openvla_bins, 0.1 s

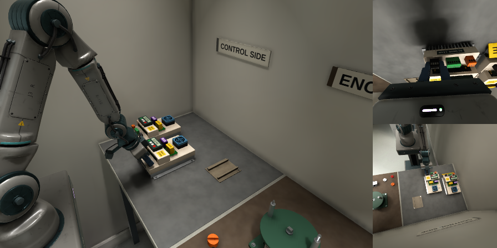R -150 148 903, 38 63 68, -55 -43 71, 22. Camera 670, -2 -85 -53

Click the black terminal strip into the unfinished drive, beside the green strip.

128 127 128 128 126 128 75
